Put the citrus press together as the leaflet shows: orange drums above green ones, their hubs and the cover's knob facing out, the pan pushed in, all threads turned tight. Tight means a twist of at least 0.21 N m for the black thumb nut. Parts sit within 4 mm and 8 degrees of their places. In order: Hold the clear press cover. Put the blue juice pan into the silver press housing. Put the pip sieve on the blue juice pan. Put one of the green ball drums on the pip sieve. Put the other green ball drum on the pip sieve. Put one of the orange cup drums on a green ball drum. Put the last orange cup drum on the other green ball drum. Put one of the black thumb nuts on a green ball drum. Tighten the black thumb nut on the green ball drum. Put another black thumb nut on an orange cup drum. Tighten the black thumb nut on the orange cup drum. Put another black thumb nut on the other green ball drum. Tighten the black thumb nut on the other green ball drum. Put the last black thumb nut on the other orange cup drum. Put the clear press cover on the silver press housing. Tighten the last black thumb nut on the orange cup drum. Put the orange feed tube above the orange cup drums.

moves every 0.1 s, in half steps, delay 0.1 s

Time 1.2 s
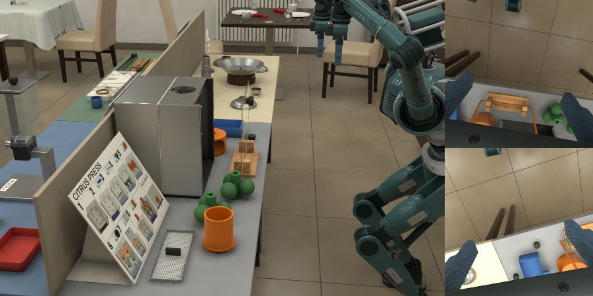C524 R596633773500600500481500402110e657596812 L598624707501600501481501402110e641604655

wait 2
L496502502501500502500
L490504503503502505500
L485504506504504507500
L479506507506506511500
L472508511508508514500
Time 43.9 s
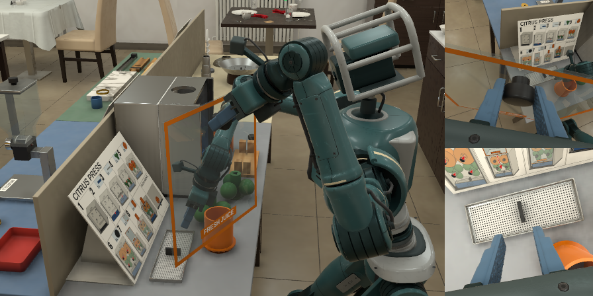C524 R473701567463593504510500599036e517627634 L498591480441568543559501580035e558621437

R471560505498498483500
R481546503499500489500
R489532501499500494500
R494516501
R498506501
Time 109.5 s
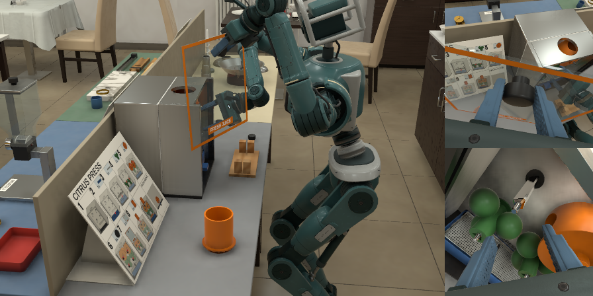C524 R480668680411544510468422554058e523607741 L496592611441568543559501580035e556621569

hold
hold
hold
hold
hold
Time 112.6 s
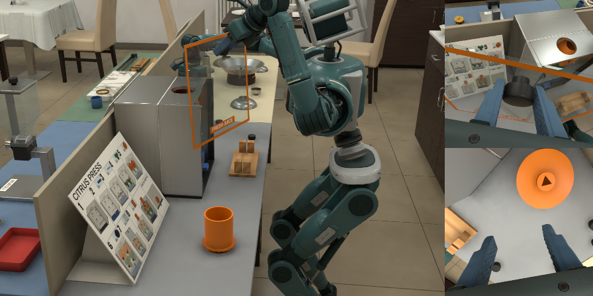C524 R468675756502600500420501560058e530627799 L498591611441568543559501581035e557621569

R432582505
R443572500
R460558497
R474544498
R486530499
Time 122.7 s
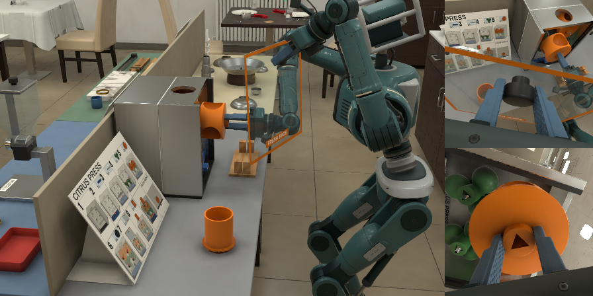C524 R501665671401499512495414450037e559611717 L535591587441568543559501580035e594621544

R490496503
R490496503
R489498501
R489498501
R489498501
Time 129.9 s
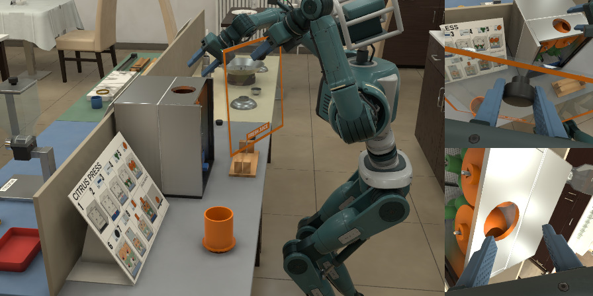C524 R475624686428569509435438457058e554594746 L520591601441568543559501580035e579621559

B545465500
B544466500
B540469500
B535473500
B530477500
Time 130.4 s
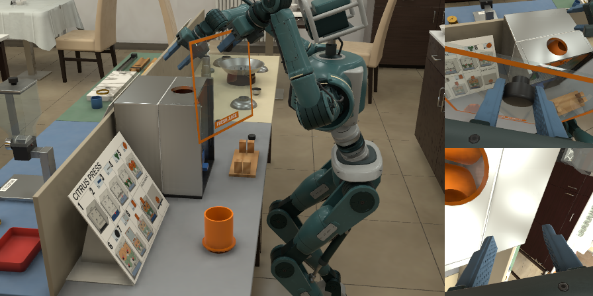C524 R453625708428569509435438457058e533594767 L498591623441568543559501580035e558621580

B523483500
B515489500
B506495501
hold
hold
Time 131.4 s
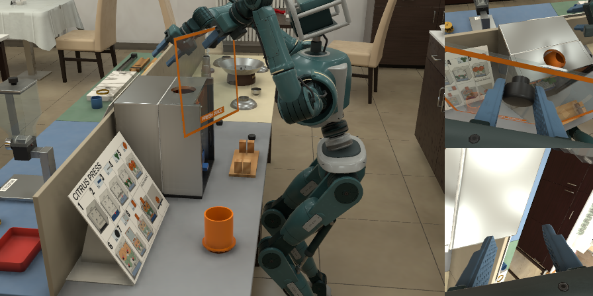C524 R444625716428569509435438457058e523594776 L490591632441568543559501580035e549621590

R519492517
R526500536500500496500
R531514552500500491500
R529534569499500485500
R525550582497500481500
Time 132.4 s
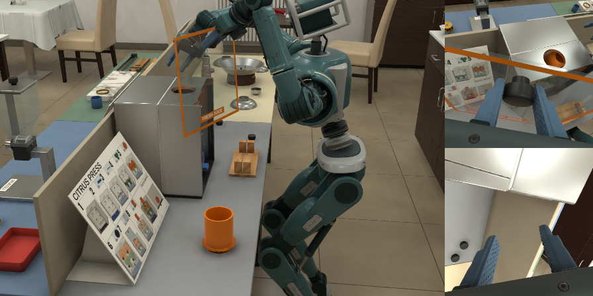C524 R453642746445583506423452458051e526600806 L489591632441568543559501580035e549621590

R501576577498500480500e507534546
R500580575498502480500
R499580573497502479500
R497578573497500479500
R498578572498500480500
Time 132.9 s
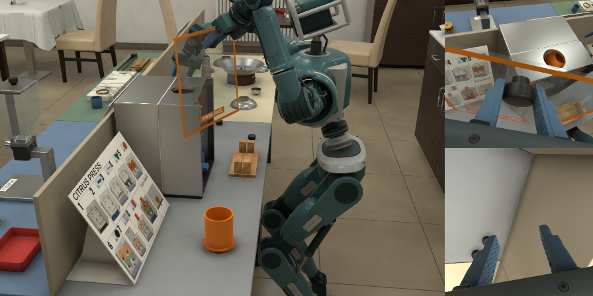C524 R454663767462592504415467459051e528611819 L489591632441568543559501580035e549621590

R497582573498500480500
R496582571498500480500
R495582569497500479500
R494582567497500479500
R492582568498500480500
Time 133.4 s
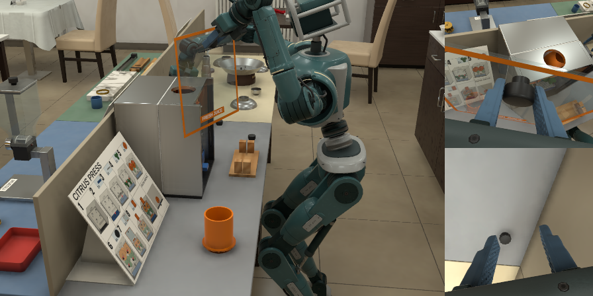C524 R452685786481598502410483460051e527624825 L489591632441568543559501580035e549621590

R492582568498500480500
R492584568499500482500
R492582564499500485500
R490572556500500491500
R491562546
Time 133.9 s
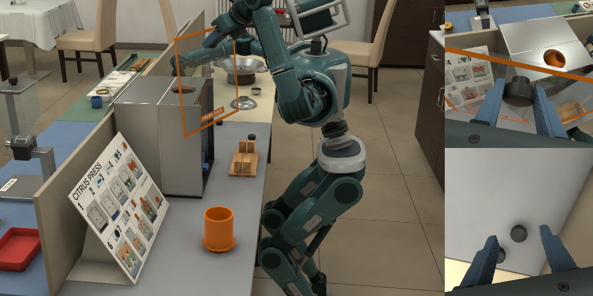C524 R450707804498600500409498460051e522637823 L489591632441568543559501580035e549621590

R492544532500500500500
R495528521
R496514509
hold
R500500500
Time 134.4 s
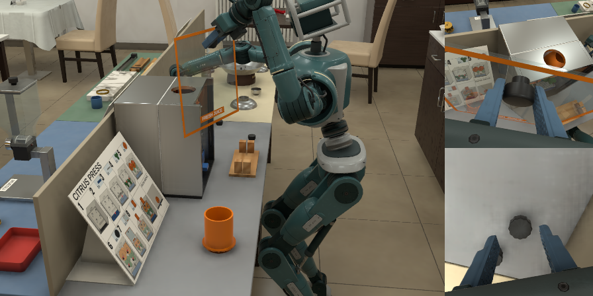C524 R448718812500600499408500460051e521644821 L489591632441568543559501580035e549621590

hold
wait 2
R500508500
R498518501
R498526501
R499528498e495508491
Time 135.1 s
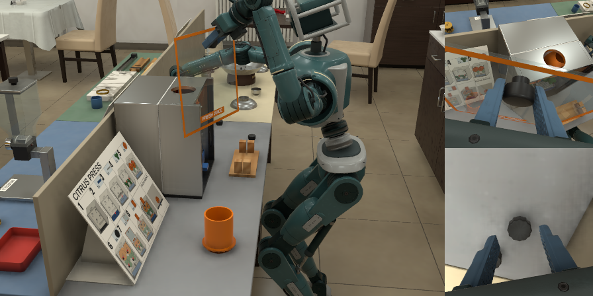C524 R448720812500600500408500460051e520646820 L489591632441568543559501580035e549621590

R500526500
R500522500
R500516500
R500510500
hold
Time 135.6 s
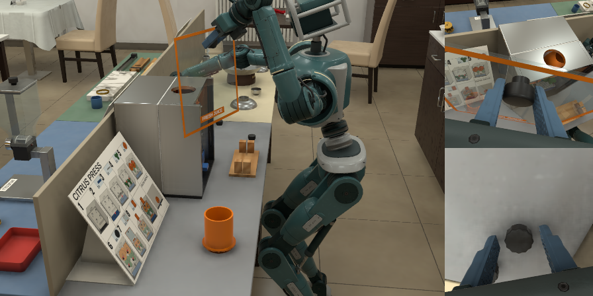C524 R447727812500600499408500460051e519648818 L489591632441568543559501580035e549621590

R500502500
hold
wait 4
R502502499
hold
hold
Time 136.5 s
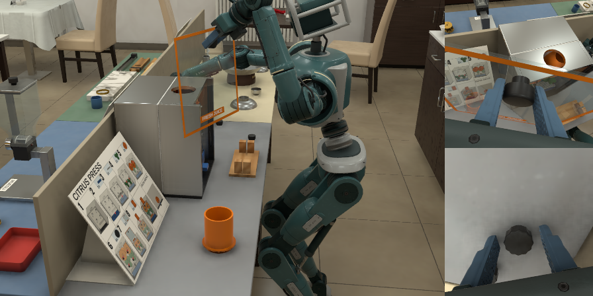C524 R447728812500600499408500460051e519649818 L489591632441568543559501580035e549621590

hold
R501500502500500500460
R500500500500500500460
R500500500500500500460
R500498500500500500460
R500498500500500500467
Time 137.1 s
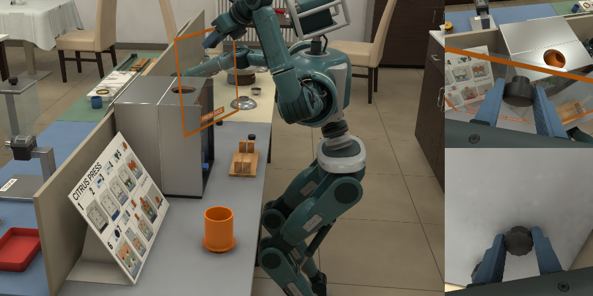C524 R448728812500600500408500460031e519649818 L489591632441568543559501580035e549621590

hold
R499494498500500504500
R502484495500498509500
R506472483502494517500
R517462465505492525500
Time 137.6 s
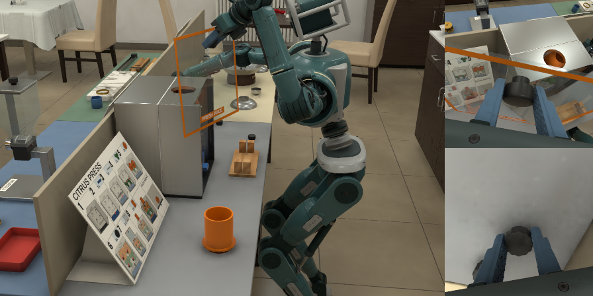C524 R448725811495600500409496459031e521647821 L489591632441568543559501580035e549621590

R528460448507490533500
R539466433508486539500
R541476425508486539500
R537486427506488536500
R528494439505490529500
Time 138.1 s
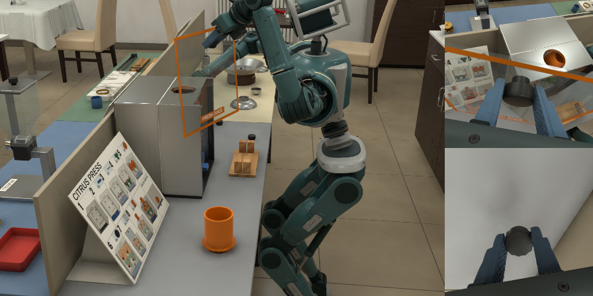C524 R456717795463593505420471448031e532636833 L490591632441568543559501580035e549621590

R519502460503494519500
R509504479503496510500
R502502492
hold
hold
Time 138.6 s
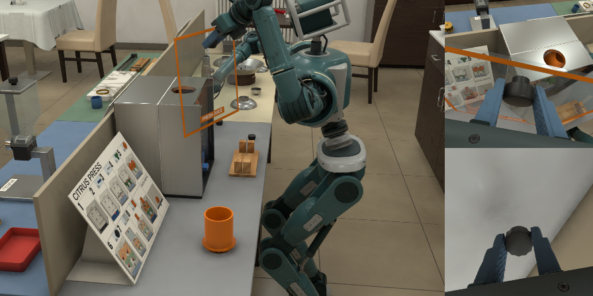C524 R460717787451587506427462444031e534637834 L489591632441568543559501580035e549621590

B497501500
B488504500
B473508500
B459511500
B451513500
B448514500
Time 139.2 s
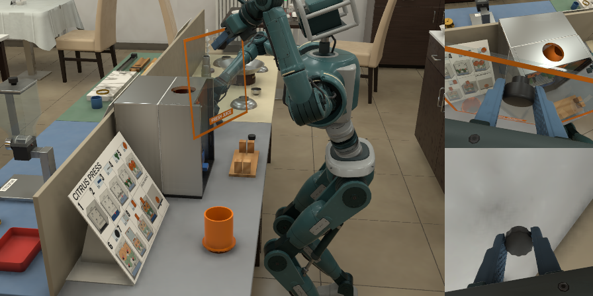C524 R470717783451587506426463444031e543637830 L499591628441568543559501580035e559621586

B451514500
B459512500
B473508500
B488503500
hold
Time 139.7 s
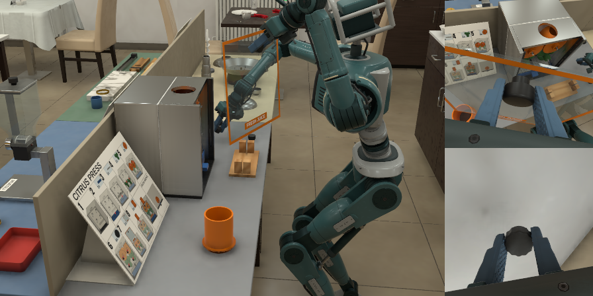C524 R493717774451587506427462443031e566637821 L523591618441568543559501580035e581621576

hold
hold
hold
hold
hold
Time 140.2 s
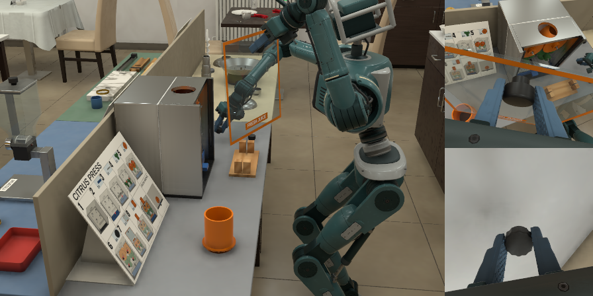C524 R493717774451587506426462444031e566637821 L522591618441568543559501580035e582621576

R501492477502500504500
R501484452502498508500
R502474428507494521500
R502466412512490534500
R506462403514488542500
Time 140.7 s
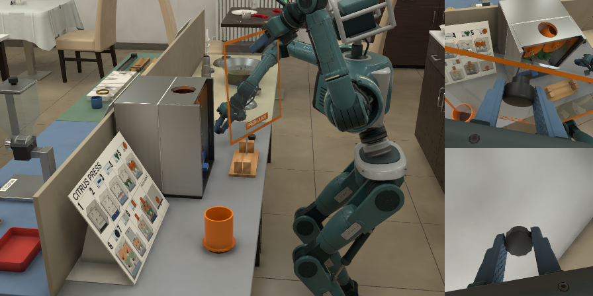C524 R493714765445583507431459441031e563637817 L522591618441568543559501580035e582621576

R509462404514490542500e449516441
R508464407514490542500e446514431
R507468409515492540500e446516422
R507470416516494537500e448512410
R505474426516494533500e452482396
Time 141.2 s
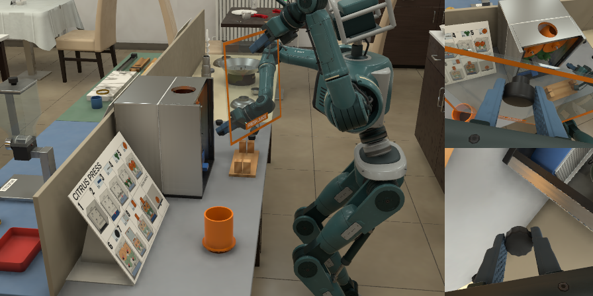C524 R495704739417554510456446429031e549641801 L522591619441568543559501580035e582621576

R501474431515496531500e459468388
R496474434514496529500e470470387
R493478433513498527500e479482388
R487476432514498529500e488492390
R481478437514498529500e495500407
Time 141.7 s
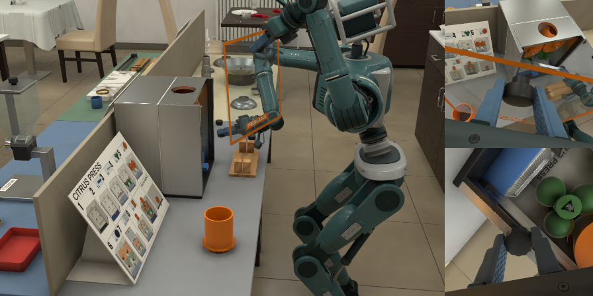C524 R495697720404526512475446420031e540635771 L522591619441568543559501580035e582621576

R477478446512498525500e500502422
R474484457509498520500e503504439
R476488470509500516500e504500454
R481492483506500511500e504498470
R486496492503500505500
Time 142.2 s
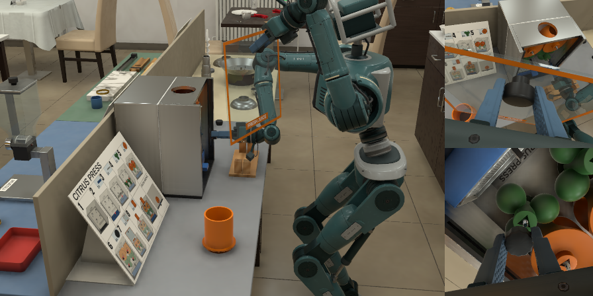C524 R489692706401503513488450414031e539636751 L522591618441568543559501580035e582622576

R492498498502500504500
hold
hold
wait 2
R499500503
hold
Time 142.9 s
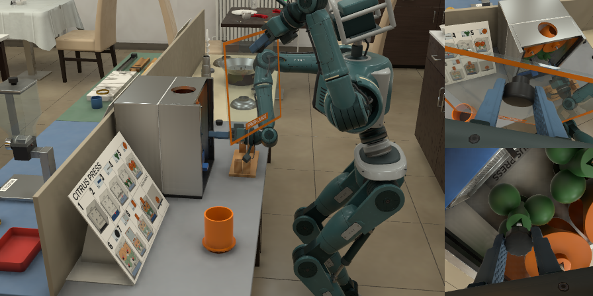C524 R487692705401499513489451413031e540636749 L522591618441568543559501580035e582622576

hold
hold
R496500502
R491498500
R489498501
R491498500
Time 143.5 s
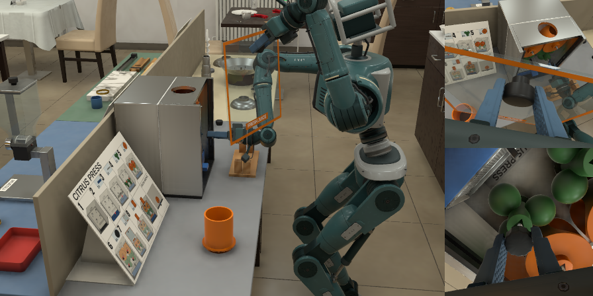C524 R485691705401499513489451413031e540636749 L522591618441568543559501580035e582622576

R489498501
R488498500500498500500
R488500500
R489498501
R492498502
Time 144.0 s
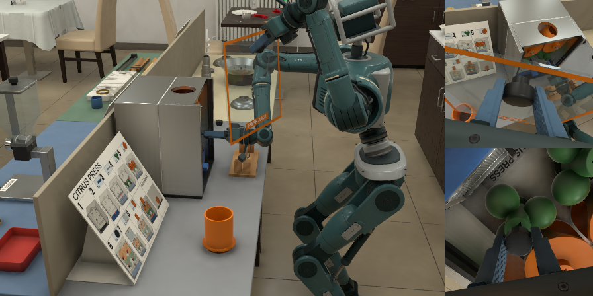C524 R482691705401499512490451413031e540636750 L522591618441568543559501580035e582622576

R492498502e501494497
R492498502e501494497
R492498502e501496497
R490498503
R488498502
